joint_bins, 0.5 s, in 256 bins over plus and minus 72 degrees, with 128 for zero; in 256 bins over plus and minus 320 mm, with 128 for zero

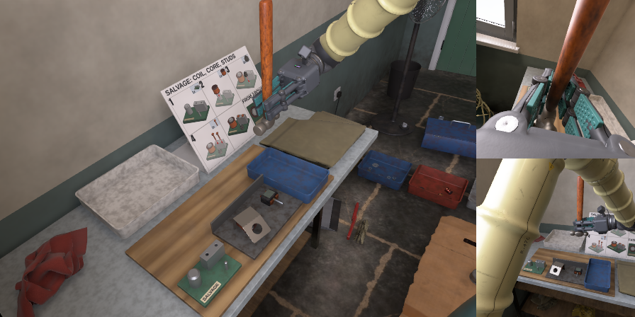R joints 146 -4 -3 98 -109 98 44, 699 4 336, -32 92 -24, 94 33 0, 21. Torso joints 526. Camera 100 297 718, 74 -26 -62, -39 -92 -8

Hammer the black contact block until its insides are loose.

101 126 128 124 119 122 103 65 128
